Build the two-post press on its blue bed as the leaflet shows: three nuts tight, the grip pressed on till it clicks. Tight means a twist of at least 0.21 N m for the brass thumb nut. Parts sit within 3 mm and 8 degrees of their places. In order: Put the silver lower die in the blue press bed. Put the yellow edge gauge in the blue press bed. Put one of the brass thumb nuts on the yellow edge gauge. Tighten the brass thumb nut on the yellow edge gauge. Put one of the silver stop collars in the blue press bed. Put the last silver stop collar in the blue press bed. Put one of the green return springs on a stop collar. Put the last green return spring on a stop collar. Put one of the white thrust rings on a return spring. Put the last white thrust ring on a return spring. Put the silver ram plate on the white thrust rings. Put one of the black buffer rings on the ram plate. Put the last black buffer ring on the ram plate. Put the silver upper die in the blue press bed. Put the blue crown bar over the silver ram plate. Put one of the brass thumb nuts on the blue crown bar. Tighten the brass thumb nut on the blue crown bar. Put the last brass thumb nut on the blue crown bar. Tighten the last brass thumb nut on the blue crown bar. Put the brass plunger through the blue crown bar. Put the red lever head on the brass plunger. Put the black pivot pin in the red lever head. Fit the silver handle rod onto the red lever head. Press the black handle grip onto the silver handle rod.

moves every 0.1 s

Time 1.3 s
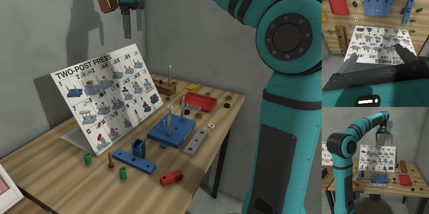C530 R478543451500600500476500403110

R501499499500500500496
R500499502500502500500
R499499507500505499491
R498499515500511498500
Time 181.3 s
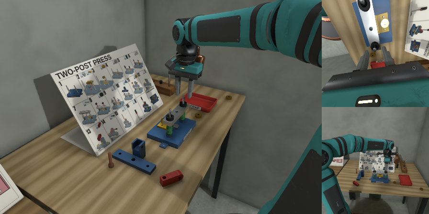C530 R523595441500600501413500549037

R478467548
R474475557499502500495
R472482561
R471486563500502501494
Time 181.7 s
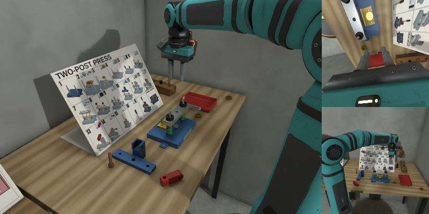C530 R516586457500600500414500551035

R471489563
R471491563501502501500
R471493563
R471496564500502500500
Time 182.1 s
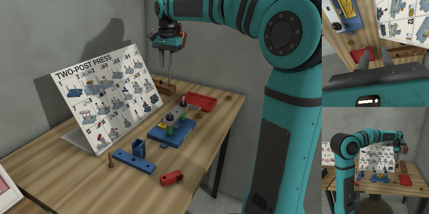C530 R508583475500600500415500552034

R471499564500502500500
R471502564
R471505563501502500500
R471508562
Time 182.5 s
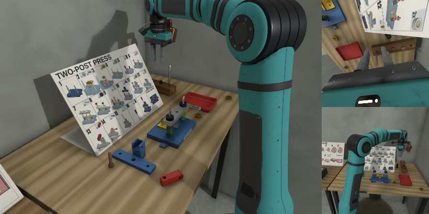C530 R497583498500600500416500554034

R471512562501502500500
R472517561
R473525558500502501500
R476533553
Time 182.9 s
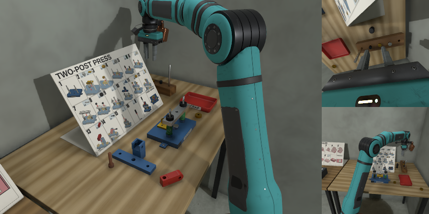C530 R488588518500600500417500555034

R480543544
R484550535
R490548522
R494540512501500500500
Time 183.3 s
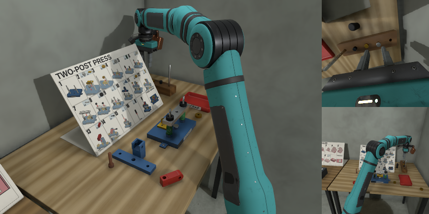C530 R482603530500600499417500556034

R498526504
hold
hold
hold
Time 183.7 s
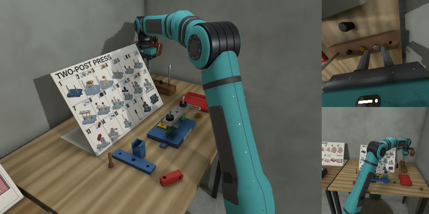C530 R482610532500600500417500556034

hold
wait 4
R500507500
R499515501
R499520501
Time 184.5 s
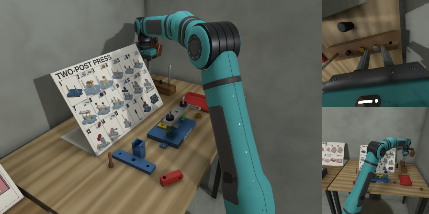C530 R482612532500600500417500556034

R499518500
R500511499
hold
hold
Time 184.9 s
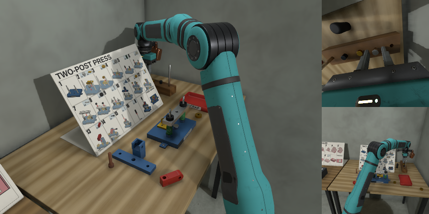C530 R481617532500600500417500556034

R501499499500500500466
hold
hold
hold
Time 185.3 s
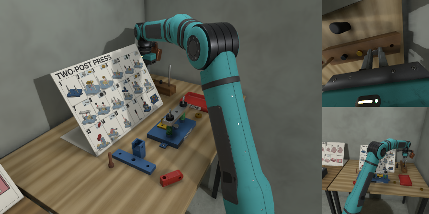C530 R481617532500600500417500556016

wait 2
R501489499
R501479499
R501464499
R501455499
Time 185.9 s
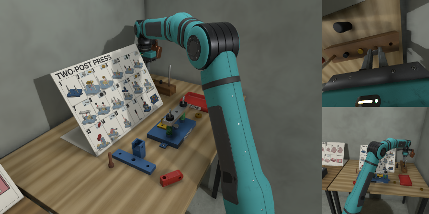C530 R481612532500600500417500556016

R500457499
R500465499
R500479499
hold
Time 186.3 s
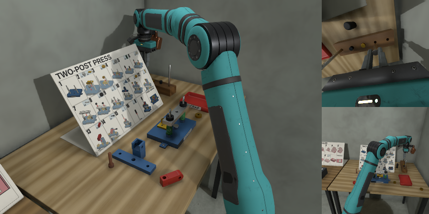C530 R481602532500600500417500556016

R501495499
hold
hold
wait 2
R506489493
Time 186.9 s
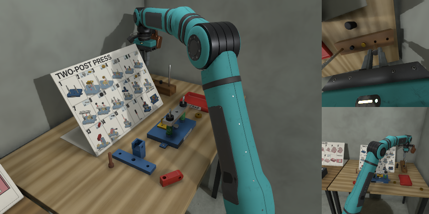C530 R481600532500600500417500556016

R512479485
R521469470
R527464456
R529467445
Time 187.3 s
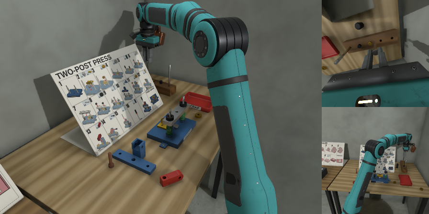C530 R486593525500600500417500556016

R529470438
R528477433
R527482430
R526486428
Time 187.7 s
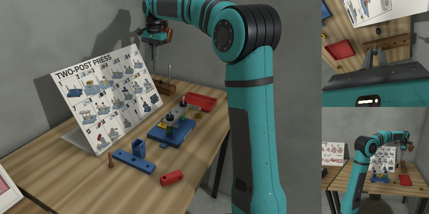C530 R495586505500600500417500556016

R525489428
R524492427500499500500
R523494427500498500500
R523496426500497500500
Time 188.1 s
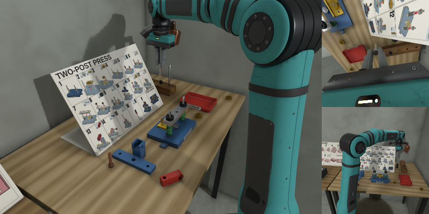C530 R502583483500600501417499555016

R523498426
R522501426499497500500
R521503426
R520506426499497500500
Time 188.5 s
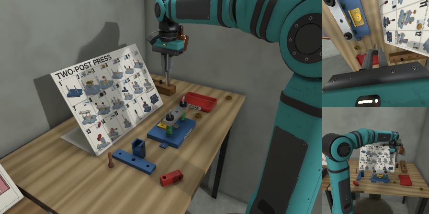C530 R509583460500600500415500553016

R520508427
R519511428500498500500
R518515432500498500500
R514520445
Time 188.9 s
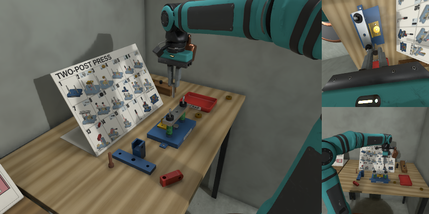C530 R514587437500600500414500551016

R510522462500498500500
R506517480
hold
R501503497
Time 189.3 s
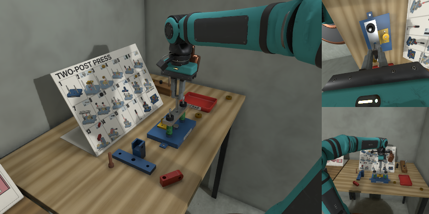C530 R516593428500600500413500549016

hold
hold
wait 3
R501501499
R501503500499500500500
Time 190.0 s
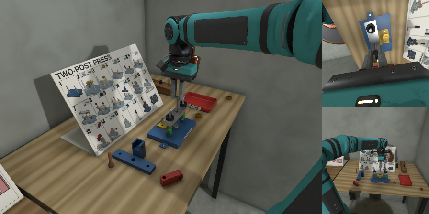C530 R516593428500600500413500549016

R501505500
R501507500
R501512499
R501519499
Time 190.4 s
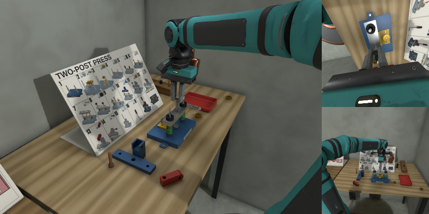C530 R516596428500600499413500549016

R501526499
R501528499
R501524499
R501518499
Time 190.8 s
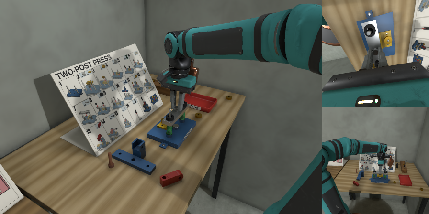C530 R517605428500600499413500549016

hold
hold
hold
hold
R501499499500500500515
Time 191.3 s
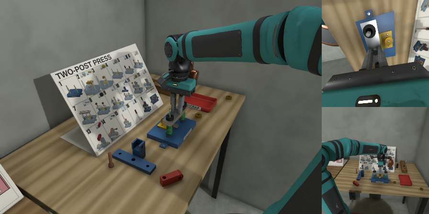C530 R517607428500600499413500549016

R501499499500500500511
hold
hold
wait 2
R500489500
